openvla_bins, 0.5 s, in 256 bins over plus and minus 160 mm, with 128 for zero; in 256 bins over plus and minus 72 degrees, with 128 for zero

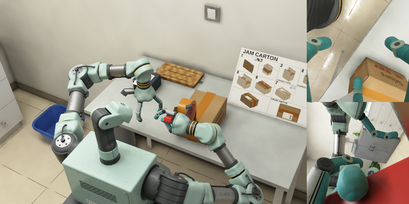R 8 63 1597, -89 -25 38, -5 88 47, 29, tips 0 0 136, -25 -14 89, 31 -21 69. L -31 44 1749, 6 76 64, -52 -53 67, 94, tips 0 55 147, 47 -27 147, -48 -28 147. Base. Camera 1380, -7 -75 -65

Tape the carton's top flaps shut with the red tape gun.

127 148 140 135 130 124 25 128 127 128 128 128 128 128 129 128 128 128 128 128 128 128 169 128 128 128 128 128 128 128 128 128 128 128 128
